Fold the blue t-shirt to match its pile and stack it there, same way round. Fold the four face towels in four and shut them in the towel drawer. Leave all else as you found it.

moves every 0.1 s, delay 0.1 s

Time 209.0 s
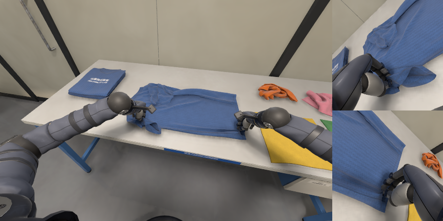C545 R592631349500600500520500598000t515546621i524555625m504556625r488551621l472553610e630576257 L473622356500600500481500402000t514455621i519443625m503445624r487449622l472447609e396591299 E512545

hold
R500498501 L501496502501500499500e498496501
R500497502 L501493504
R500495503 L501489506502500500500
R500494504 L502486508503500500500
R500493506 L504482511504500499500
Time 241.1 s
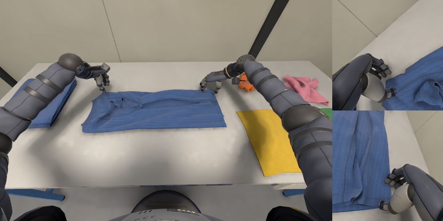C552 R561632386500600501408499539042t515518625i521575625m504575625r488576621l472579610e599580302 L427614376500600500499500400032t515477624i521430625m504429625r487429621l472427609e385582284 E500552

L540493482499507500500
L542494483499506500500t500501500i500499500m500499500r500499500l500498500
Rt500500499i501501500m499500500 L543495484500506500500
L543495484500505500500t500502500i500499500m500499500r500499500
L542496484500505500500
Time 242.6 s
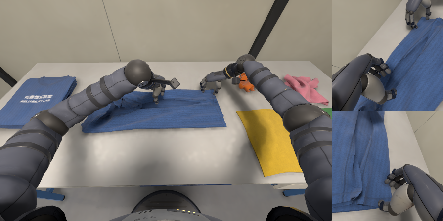C552 R561632386500600501408499539043t515518624i521575625m504576626r488576621l472579610e599580302 L496607351500600500468500405039t515480624i521426625m504426625r487425622l472423610e416588305 E500552

Rt499501501 L544502489500506500500
L544503491500505500500
L544505491500505500500
L544506491500506499500
L544506491500506499500e533498504
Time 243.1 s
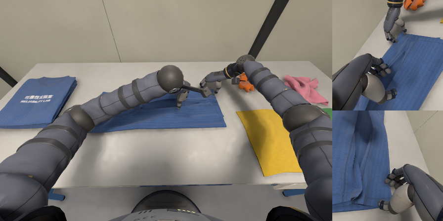C552 R561632386500600501408499539042t515518625i521575625m505575625r488576621l472579610e599580302 L521609345499600500459500409039t515480624i521426625m504426625r487425622l472423610e436589310 E500552

Rm499500501 L543507492500505500500
L544508492500505500500e533494502
L544510492500505499500e529484505
Rt500500499 L542513493500505499500e526474508
L540517495500505500500e526471507
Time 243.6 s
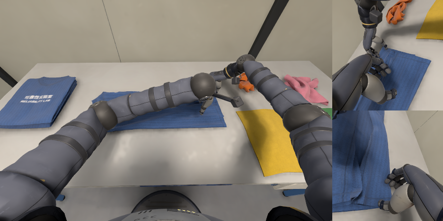C552 R561632386500600501408499539042t515519625i521575625m504576626r488576621l472579610e599580302 L545613340500600500449500414040t515480624i521426625m504426625r487425622l472423610e454585312 E500552

Ri501501500 L535521496500504499500e525478503
L526523498500503499500
L517523499
L511519499500501499500
Rm501499499 L507512499
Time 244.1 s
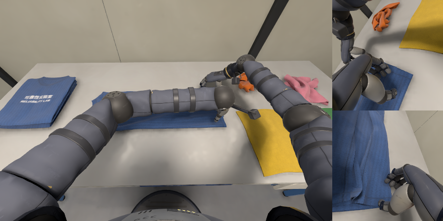C552 R561632386500600501408499539042t515518624i522576625m504576626r488576621l472579610e599580302 L562624338500600500444499417040t515480624i521426625m504426625r487425622l472423610e467578312 E500552

L503506500
hold
Rt499499501i499500501
Ri499500500
hold
Rt499500500m499500500
L500501500
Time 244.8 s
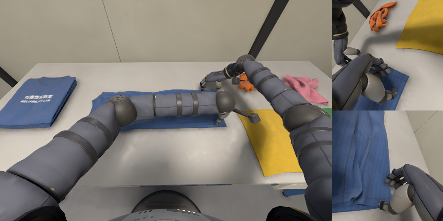C552 R561632386500600501408499539042t515518625i521575625m505575625r488576621l472579610e599580302 L564627338500600500443500418040t515480624i521426625m504426625r487425622l472423610e468579311 E500552

L500502500
Rm500500501 L500504500
L500505500
L499506500
L499507500
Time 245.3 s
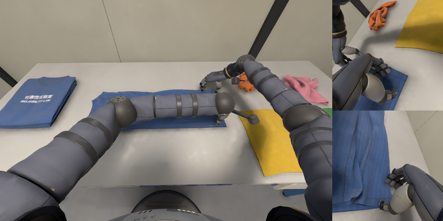C552 R561632386500600501408499539042t515518625i521575625m504576626r488576621l472579610e599580302 L564629338500600500443500418040t515480624i521426625m504426625r487425622l472423610e468580311 E500552

L500507500
L500506500
Ri501501500 L500505500
Rm501499499 L500505500
hold
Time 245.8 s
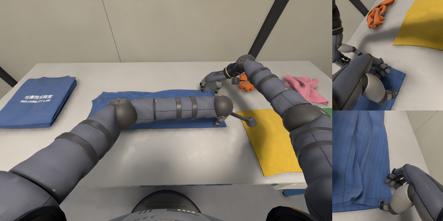C552 R561632386500600501408499539042t515518625i521576625m504576626r488576621l472579610e599580302 L563632338500600500443500418040t515480624i521426625m504426625r487425622l472423610e468582310 E500552

hold
R500503500t500502500i500498501m500498500r500498500l500498500 Lt500499500m500499501r500502500l500503500
Rt500507499i499497500r500494500l500494500 Lt500494499i500503499m500501500r500506500l500506500
R499503500t501518496i499492498m500496499 Lt501485498i499507499m500503500
R499503501t502528492i499486496m500493498r500495500l500495500 Lt502478495i499512498m500506499
Rt502520495i500489498m500493499r500497500l500496500 Lt502481495i499511498m500506499r500502500l500502500
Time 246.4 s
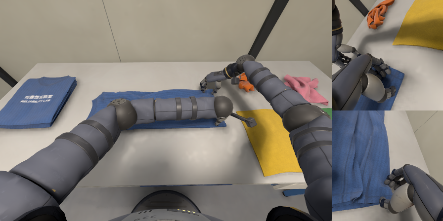C552 R561632386500600501408499539027t516529623i521570624m504572624r488571621l472573610e599580302 L564632338501600500443500418027t516471623i521431624m504428625r487431622l472429610e468582310 E500552

R499501500t501509498r500496500l500496500 Lt501490497i500507499m500506499r500504500l500504500
Rt500499501m500497500r500496500l500495500 L500501500t499500500i500502500m500504500r500505500l500505500
R499500500t499496503i500499501r500495500l500495500 Lt499505502i500499501r500505500l500505500
Rt499493503i500501501m500499501 Lt499507503i500498501m500501501
R499501501m500499501r500497500l500497500 Lm500501501r500503500l500503500
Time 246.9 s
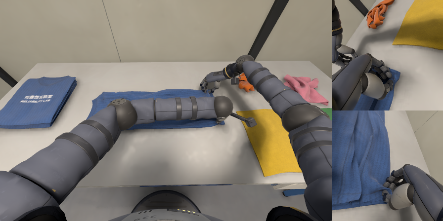C552 R560632386500600501408499539009t516540621i521562624m505566624r488564621l472566610e599580303 L564633338500600500443500418009t516461621i520439624m504434624r487436622l472434610e468582310 E500552

Rm500498501r500497500l500497500 L500501500
R498501500t500499501i500500501 Lt499500500i500501500m500502500r500502500
Rt500502500i500498500m500498500 Lt500496499i500502500m500502500l500501500
R499501501t500505499i500497500m500497499r500499500 L500501501t500494498i500504499m500503499
R499501501t501511497i500494499m500496499r500498500l500498500 Lt501487496i500507498m500504499r500501500l500501500
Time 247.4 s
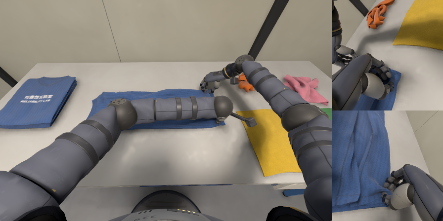C552 R560632386500600501408499539011t516537623i521561624m505564625r488561621l472562610e598580303 L564632338500600500443500418010t516462622i520439624m504436624r487439622l472437610e468582310 E500552

Rt501512496i500493498m500495499 Lt502486495i500508498m500505499l500501500
R499501501t501513495i500492498m500495499r500498500 Lt502484493i500509497m500506499r500502500l500502500
R499500501t501514494i499491497m500494498r500498500l500498500 L501500500t502484493i500511497m500506499r500502500
R499500500t502515493i499490496r500498500 Lt502484492i499512496m500505499r500503500l501503500
R499500500t502518492i499488496m500494498r500498500l500498500 L501499501t502484492i499514495m500504499
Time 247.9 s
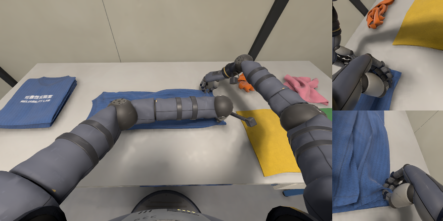C552 R559632387500600501408499539000t516543621i521558624m504559624r488558621l472560610e598580303 L564633338500600500443500418000t516452619i521442624m504443623r487442622l472439610e469582310 E500552

R499500501t503520490i500487495m500494498 Lt503488494i499513495m500504499r500503500l500503500
R498499501t503521490i500486495m500493498r500498500l501498500 Ll500503500
Rt503521489i500485494 L500499500t503488494r500502500
R498499500t502522489i499485494m500493497r500498500 Lt504487494i499514495m501504499r500502500
Ri498484494m500493497l500498500 L500499500l500501500
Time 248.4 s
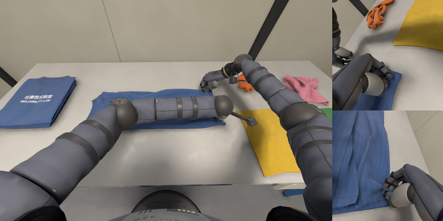C552 R559632387500600501408499539000t517544621i522558624m504557624r488555621l473557610e597580303 L564632338500600500443500418000t515448618i521444624m504445623r487445622l473444610e469582310 E500552

Lt504486493i500515494m501505498r500502500l500501500
Rm501493497r500499500 Li500516493l500502500
Rt503523489i500483494m501492497 Lm500506498
Rr500499500 Lt500510506i499503501m499501502r500505500l500506500
Rl500499500 Lm499502502r500505500
R500500500t503524488i499482493r500498500 L500499500t500507505i499505500m500503501r500505500
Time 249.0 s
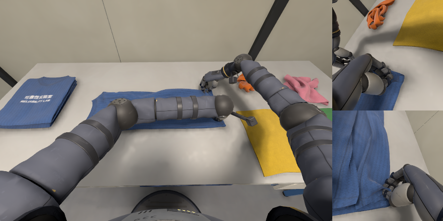C552 R558632387500600501408499539000t516544622i521558625m504557625r488553622l473555610e597580303 L564632338500600500443500418000t515449620i522444625m504446624r487448622l472447610e469582310 E500552

Rm500491496l500498500 Lt500502502i499508498m500505500
R500500500 Lt500497501m500506500
Lt501495499m500502499
Rt503524487 Lt503483493i499511496m501505497
R500500500 Lt504469486i498519492m501510495
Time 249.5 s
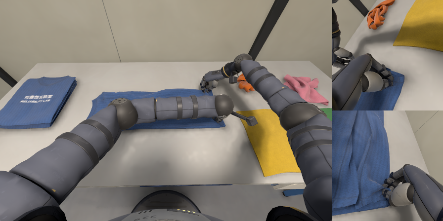C552 R558632387500600501408499539000t516545622i523558626m504556625r488551621l472553610e597580303 L564632338500600500443500418000t514457625i521447626m503450626r487453622l472451610e469582310 E500552

Lt505466483i498522490m501512494
R500499500 Li497522490
R500497500 L499497500m503510495
R500497500
L499498500
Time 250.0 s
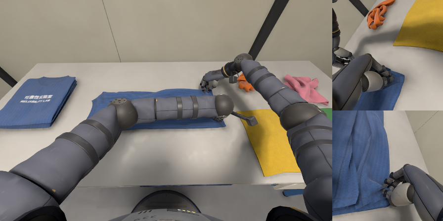C552 R558631387500600501408499539000t516545622i523558626m504556625r488551621l472553610e597579303 L564631338500600500443500418000t513450623i522448626m503451626r487453622l472451610e469582310 E500552

hold
L500500500
Lt500506501i498502499m498498499r500496500l500497500
Lt499507500i499501500m497498500l500496500
Lt499507500
Lt500502499i500503499
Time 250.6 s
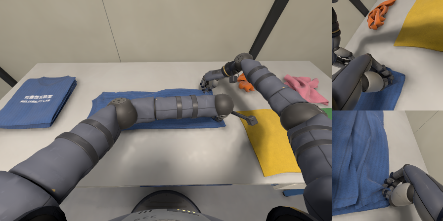C552 R558631387500600501408499539000t516545622i523558626m504556625r488551621l472553610e598579303 L564631338500600500443500418000t514453623i522446627m504451625r487450622l473448610e468581310 E500552

Li500503499
Lt500498499i500503499
L500499500i500502500
L500498500t500502500i500499500m499498500r500498500l500498500
L499496499501500500500t500509501i500495500m500493500r500494500l500495500
L499496499t500510501i501492501m500492501r500492500
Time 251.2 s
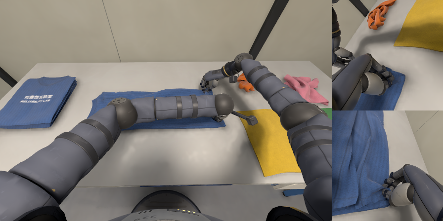C552 R558631387500600501408499539000t516545622i523558626m504556625r488551621l472553610e598579303 L564631338500600500443500418000t513456623i522449626m503449626r487449622l472446610e469581310 E500552

L499496500i501492500m501494500l500495500
L499496500501500499500t501506500i500491500m501496500r500495500l500494500
L499496499t501504500i499492500m501496499r500496500l500494500
Lt501504501i499494500m500496500r500496500l500495500
Lt501505501i499495500m500495500r500495500l500495500
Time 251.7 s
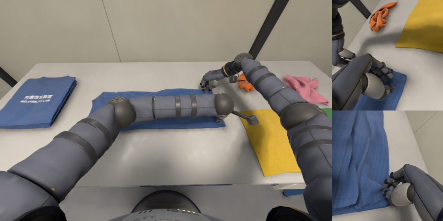C552 R558631387500600501408499539000t516545622i523558626m504556625r488551621l472553610e598579303 L563628338501600502443502418013t514468623i522440626m504440626r487439622l472437610e467581310 E500552

L500500499i500497499
Lt501504500i499496499m501496499r500495500l500495500
L499500499501500500500
L499500499t500504500i500495500m500495500r500496500l500495500
L499500499
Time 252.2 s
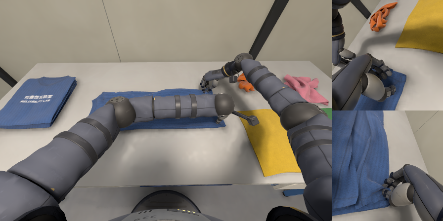C552 R558631387500600501408499539000t516545622i523558626m504556625r488551621l472553610e598579303 L563628337501600502443502418025t515473624i521433625m504433625r487432622l472430610e467581310 E500552

L499500499500500499500t500505500i500495500m500495500r500496500l500496500
L499500499
L499500499t500505500i500496500m500496500r500495500l500496500
L500500499501500500500
L500500499t500505500i500496500m500496500r500495500l500495500
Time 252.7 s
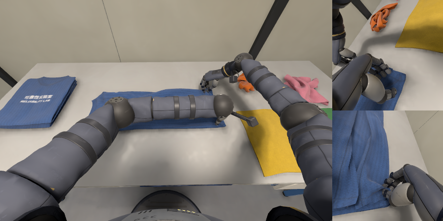C552 R558631387500600501408499539000t516545622i523558626m504556625r488551621l472553610e598579303 L563628337502600502443503418037t515479624i521427625m504427625r487427622l472425610e466581310 E500552

Lt500503500
L499500499
Li500499500m500499500
hold
hold
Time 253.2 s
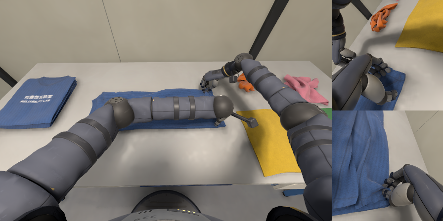C552 R558631387500600501408499539000t516545622i523558626m504556625r488551621l472553610e598579303 L563628337502600503443504418045t515483624i521423625m504423625r487422622l472420610e466581310 E500552

L500500498501500499500t500503500i500497500m500497500r500498500l500498500
L499501497t500504500i500496500m500496500r500496500l500496500
L499502497t500504500i500496500m500496500r500496500
L499502497501500499500t500503500i500497500m500497500r500497500l500497499
L499501497t500504500i500496500m500496500r500496500l500497499
